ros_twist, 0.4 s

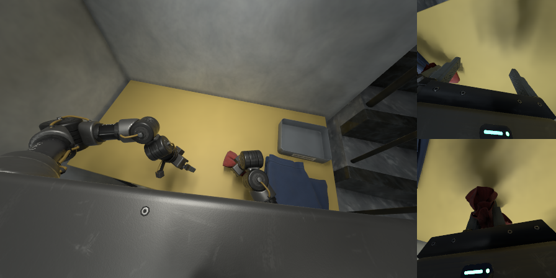R 381 -118 875, 17 7 -98, -72 69 -7, 22. L 353 150 944, 12 -29 -95, 54 82 -18, 110. Base. Camera 116 7 1622, 49 5 -87, 11 -99 0

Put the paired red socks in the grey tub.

right_twist: {linear: {x: 0.083, y: -0.062, z: 0.103}, angular: {x: 0.12, y: -0.28, z: -0.32}}
right_gripper: {position: 0.021}
left_twist: {linear: {x: 0.000, y: 0.000, z: 0.000}, angular: {x: 0.00, y: 0.00, z: 0.00}}
left_gripper: {position: 0.110}
cmd_vel: {linear: {x: 0.000, y: 0.000}, angular: {z: 0.000}}
